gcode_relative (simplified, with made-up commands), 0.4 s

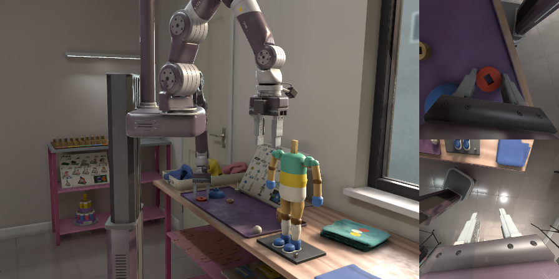R 305 -392 448, 0 0 -100, 68 -73 0, 45. L 156 469 22, -3 -34 -94, -100 8 0, 54. Base. Camera 92 -1397 606, 5 99 -15, 100 -5 1

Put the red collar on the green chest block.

T2 G91 G1 X0.7 Y0.3 Z3.7 A0.0 B0.0 C0.2 S43.8
